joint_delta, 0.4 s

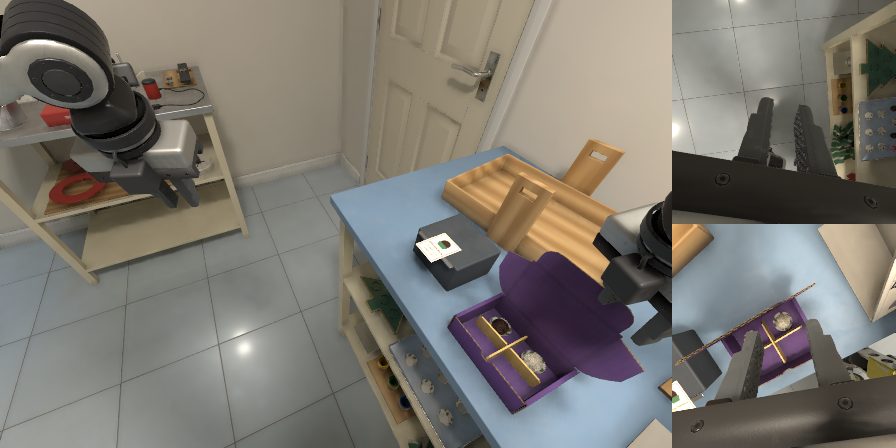R joints 112 69 -109 138 -94 100 -36, 312 -299 210, 7 -30 -95, -97 -22 0, 38. L joints 128 62 -122 125 88 -76 71, 412 261 245, 31 6 -95, 19 -98 0, 20. Torso joints 476. Base. Camera 121 9 511, 70 8 -71, 11 -99 0

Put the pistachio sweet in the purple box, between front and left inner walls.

R491635504375465547469500 B500500500
